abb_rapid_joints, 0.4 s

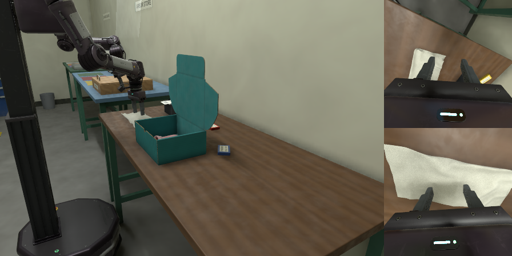R joints 21 6 -43 66 -49 -68 73, 434 -16 55, 5 0 -100, -26 97 -2, 64. L joints 16 41 -34 101 -71 -54 38, 445 216 161, 24 0 -97, 91 35 22, 55. Torso joints 945. Base. Camera 22 -1385 446, 45 83 -33, 88 -48 0
T_ROB_R: MoveAbsJ [20.7,6.1,-43.3,66.1,-48.8,-68.2,72.6], vmax, fine, tool0;
T_ROB_R: g_MoveTo 64.3;
T_ROB_L: MoveAbsJ [16.0,40.9,-33.9,100.6,-71.4,-53.5,38.1], vmax, fine, tool0;
T_ROB_L: g_MoveTo 55.3;
Set_torso [944.5];
Set_base [0.0,0.0,0.0];

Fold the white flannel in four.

T_ROB_R: MoveAbsJ [21.2,2.2,-42.7,59.7,-42.1,-67.7,75.9], vmax, fine, tool0;
Set_base [0.1,0.0,0.0];
